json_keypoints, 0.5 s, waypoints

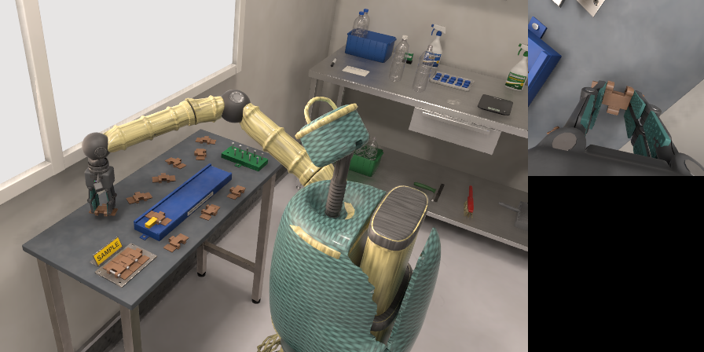R 789 165 59, 1 1 -100, 90 44 1, 42. Base. Camera -268 1087 1100, 38 -75 -55, -86 -50 9
{"arm": {"points": [788.9, 164.1, 179.4, 761.8, 151.2, 59.2, 817.1, 178.3, 59.6]}, "base": [0.0, 0.0, 0.000]}

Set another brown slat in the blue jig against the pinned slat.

{"arm": {"points": [715.6, 104.7, 208.6, 691.1, 98.3, 88.5, 741.1, 112.0, 88.8]}}
